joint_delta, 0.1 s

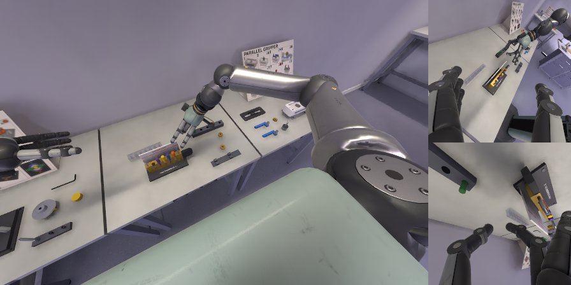R joints 74 48 -77 108 -59 -10 -1, 581 -96 145, 31 47 -82, -81 59 3, 22, tips 0 -21 145, 23 102 130, 0 19 147, -23 101 130. L joints 145 81 -146 115 -32 39 -173, 510 248 308, 25 -81 -52, -78 -49 39, 126, tips 0 76 145, 23 -74 147, 0 -74 147, -23 -74 147. Torso joints 785. Base. Camera 120 -30 651, 52 -25 -82, -43 -90 0

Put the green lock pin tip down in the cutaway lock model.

R470518493442542522421501t500500500i500500500m500500500r500500500 B500500500
